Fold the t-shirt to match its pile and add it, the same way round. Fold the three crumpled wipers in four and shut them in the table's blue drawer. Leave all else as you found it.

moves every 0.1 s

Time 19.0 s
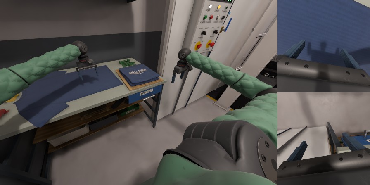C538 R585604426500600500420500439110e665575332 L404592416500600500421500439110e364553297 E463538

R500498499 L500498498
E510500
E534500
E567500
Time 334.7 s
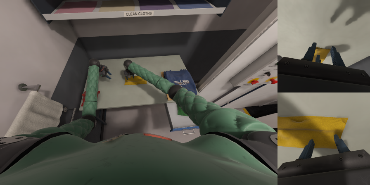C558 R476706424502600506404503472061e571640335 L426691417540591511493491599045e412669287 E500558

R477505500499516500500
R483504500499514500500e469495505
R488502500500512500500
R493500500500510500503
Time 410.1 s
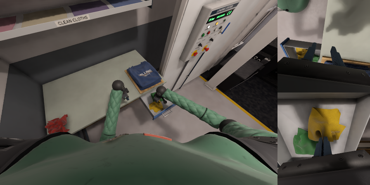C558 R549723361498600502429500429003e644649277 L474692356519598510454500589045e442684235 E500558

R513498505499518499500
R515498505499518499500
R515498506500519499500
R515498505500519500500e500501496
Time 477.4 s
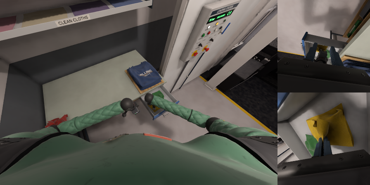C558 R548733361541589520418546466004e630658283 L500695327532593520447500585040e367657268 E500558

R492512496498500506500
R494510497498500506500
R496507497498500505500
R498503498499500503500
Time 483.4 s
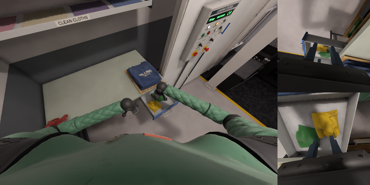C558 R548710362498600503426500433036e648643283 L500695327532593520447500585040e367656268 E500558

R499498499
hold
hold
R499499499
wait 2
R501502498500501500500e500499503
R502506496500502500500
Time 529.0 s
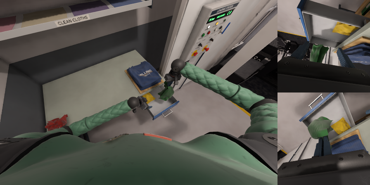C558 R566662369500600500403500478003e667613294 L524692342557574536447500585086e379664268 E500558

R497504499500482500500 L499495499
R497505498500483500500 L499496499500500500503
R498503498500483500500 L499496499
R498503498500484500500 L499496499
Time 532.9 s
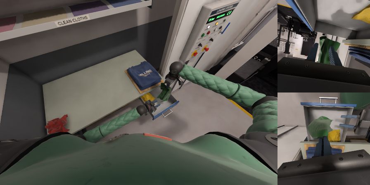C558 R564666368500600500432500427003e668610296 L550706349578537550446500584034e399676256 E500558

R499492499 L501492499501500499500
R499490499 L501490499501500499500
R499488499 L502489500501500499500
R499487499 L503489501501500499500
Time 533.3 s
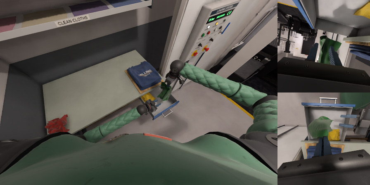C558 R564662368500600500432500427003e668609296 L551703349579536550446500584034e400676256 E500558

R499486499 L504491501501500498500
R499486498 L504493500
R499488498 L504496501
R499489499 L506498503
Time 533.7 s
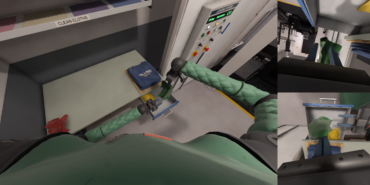C558 R564658368500600500432500427003e669607297 L553701350579534550446500584034e401676256 E500558

R498492499 L509500505
R498494499 L511500506500500500497
R499496499 L512500506
L511500507
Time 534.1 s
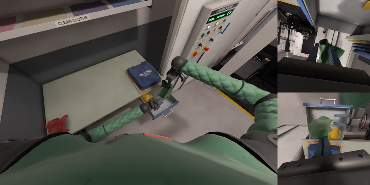C558 R564656368500600500432500427003e669607297 L558701353579534550446500584031e406677259 E500558

L511501507
L510500506
L507500504
L504500502
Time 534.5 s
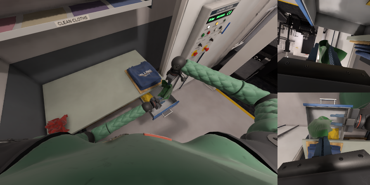C558 R564656368500600500432500427003e668607297 L561702355579534550446500584031e410678262 E500558

hold
hold
L499498499
hold
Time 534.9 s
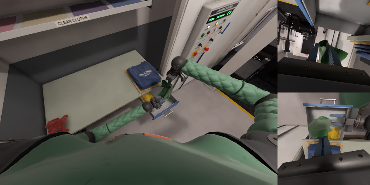C558 R564656368500600500432500427003e668607298 L562702356579534550446500584031e411678262 E500558

hold
hold
hold
hold
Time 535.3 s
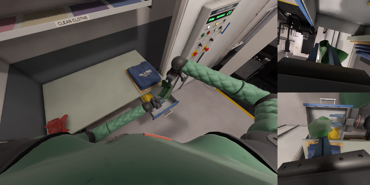C558 R564656368500600500432500427003e668607297 L562702356579534550446500584031e411678262 E500558

hold
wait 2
L500498500500500500496
L500498501500500500493
L501498501
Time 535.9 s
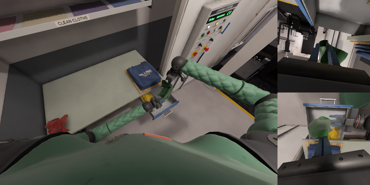C558 R564656368500600500432500427003e668607298 L562702356579535550446500584024e411678263 E500558

hold
hold
L499498499500500500494
hold
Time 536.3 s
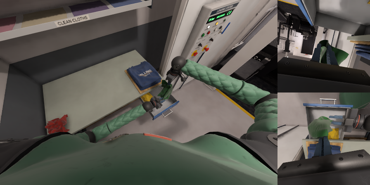C558 R564656368500600500432500427003e668607297 L563702356579535550446500584018e411678263 E500558

hold
L500499499501500500495
hold
hold
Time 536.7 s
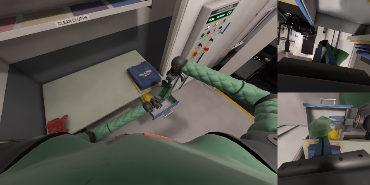C558 R564656368500600500432500427003e668607297 L563702356579534550446500584013e412678263 E500558

hold
L499499499500500500487
hold
hold
L499498499
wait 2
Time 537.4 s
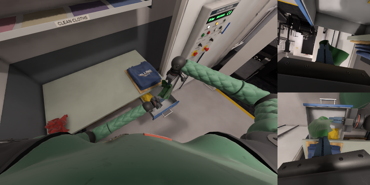C558 R564656368500600500432500427003e668607297 L563702356579534550446500584002e411678263 E500558

hold
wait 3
R500499500500496499500 L495496497499500501500
R502501501500491499500 L491492494497500504500
R505503502500487500500 L485488491496500506500
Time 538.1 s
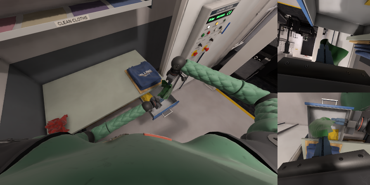C558 R565656369500600500438500421003e668606298 L560700355578539549446500584002e410677263 E500558

R507505503500485500500 L481484488496500507500
R509506504500484500500 L478480487495500507500
R509506504500483500500 L477477486495500508500e480492512
R509506504500483500500 L478476487495501508500e482491515
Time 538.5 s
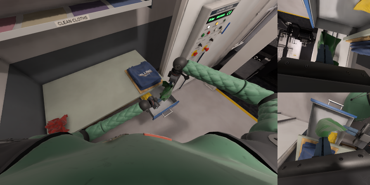C558 R569659370500600500456500410003e670604297 L553693350574549547446500584002e402675264 E500558

R508507504501484500500 L480475489495501508500e486492516
R506507502501485501500 L484475491495500509500e493493518
R505507501501485502500 L486472492494500510500e498494522
R505507500501485503500 L487470493494500510500e502494525
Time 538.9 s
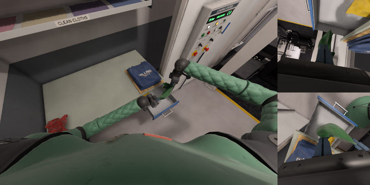C558 R572663372498600500480500402003e672602295 L545681346566563542447500585002e398672269 E500558

R506508500501485503500 L487467493493500510500
R505507500501485503500 L488465494493500510500
R503506500500485504500 L490465495493500510500
R502505499500485504500 L492466497494500511500
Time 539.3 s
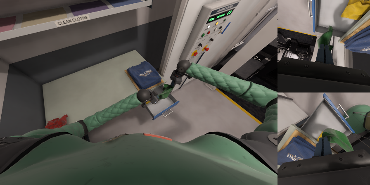C558 R574666372493600500499500400003e674601292 L541669344557574536446500584002e399670279 E500558

R502502498500485504500 L495467498494500511500
R500500497500484504500 L497466500493500511500
R498499496499484505500 L500466501493500511500
R496499494499484506500e501496501 L501465502493501511500
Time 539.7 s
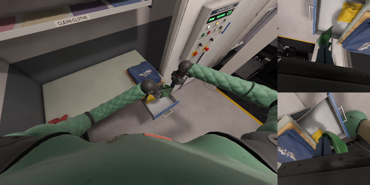C558 R574667371486599496525500403003e676599290 L540654344543586527446500584002e409666294 E500558

R495498493499483506500 L501463502493500512500
R494498493498483505500 L501466502493500512500e532479545
R494499493498484505500 L501470501493500511500e521470551
R495499495498486504500 L500476501494500509500e513469547
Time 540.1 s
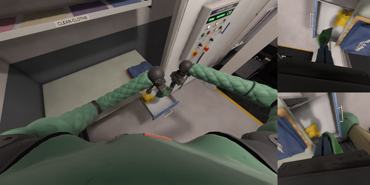C558 R572667368479597489546500411003e676598290 L541642346528594518447500585002e420658313 E500558

R496499496499489503511 L499483501495500507500e510477534
R497499497499493502500 L498489500497500504500e507487519
L498494498
hold
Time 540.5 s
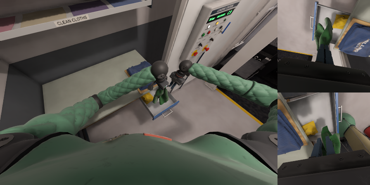C558 R571667367478596486554500416014e676598290 L541638346523596515446500584002e422651321 E500558

R499498499501500499513
hold
R499499499500500500513
R499499499
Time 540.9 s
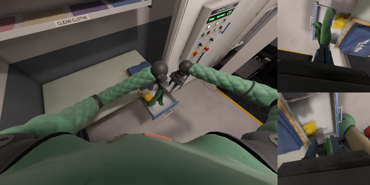C558 R571667368478597486554500416040e676598291 L541638346523596515446500584002e423652321 E500558

R500499499500500500507
R501501500498500503500
R504504502496500506507
R508508504495501508500
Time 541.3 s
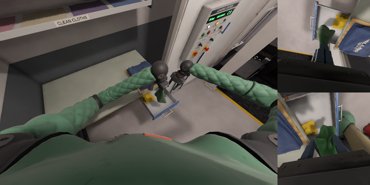C558 R572668368474595483554500416054e676598290 L541638346523596515446500584002e423652321 E500558

R512512506494501510506
R516516507493500511500
R517517509493500512507
R518518509493500513500
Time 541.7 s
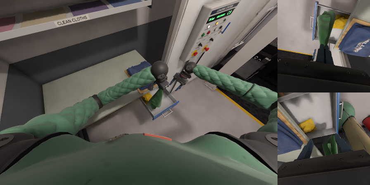C558 R579676372457586473553500415067e676600287 L541639346523596515446500584002e422652321 E500558

R517518509493500512507
R516517507493500511500
R514514507493500511506
R511509505494500509500
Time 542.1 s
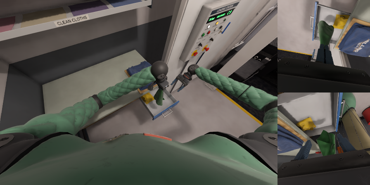C558 R586683376444575465553500415080e674605287 L541638346523596515446500584002e422652321 E500558

R506506502496500507500
R502502501498500504500
hold
R499498499
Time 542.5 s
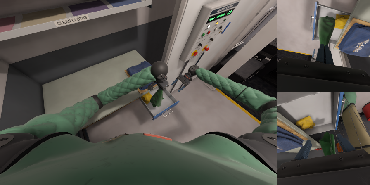C558 R587685377440571462553500415080e672607287 L541638346523596515446500584002e422652321 E500558

hold
hold
hold
hold
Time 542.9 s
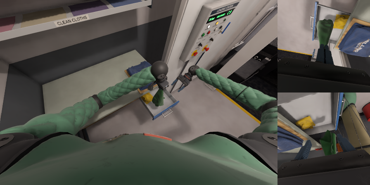C558 R587685377440571462553500415080e672607287 L541639346523596515446500584002e422652321 E500558

hold
hold
hold
hold
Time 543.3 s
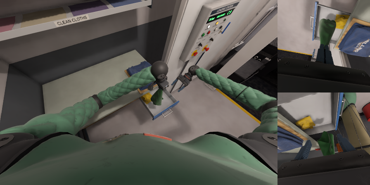C558 R587685376440571462553500415080e672607287 L541638346523596515446500584002e422652321 E500558

hold
hold
hold
hold
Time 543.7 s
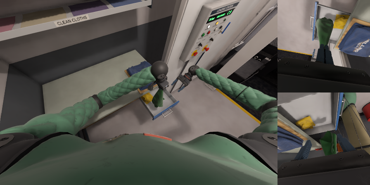C558 R587685377440571462553500415080e672607287 L541639346523596515446500584002e422652321 E500558

hold
hold
hold
hold
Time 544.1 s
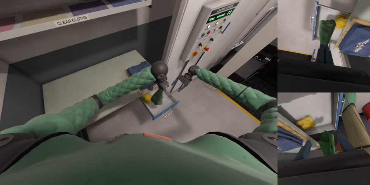C558 R587685377440571462553500415080e672607287 L541639346523596515446500584002e422652321 E500558

hold
hold
hold
hold
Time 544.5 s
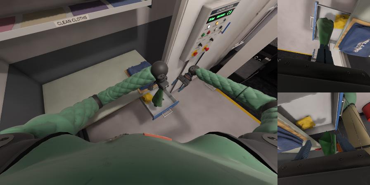C558 R587685376440571462553500415080e672607287 L541639346523596515446500584002e422652321 E500558

hold
hold
hold
hold
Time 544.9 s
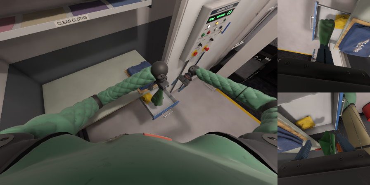C558 R587685377440571462553500415080e672607287 L541639346523596515446500584002e422652321 E500558

hold
hold
hold
hold
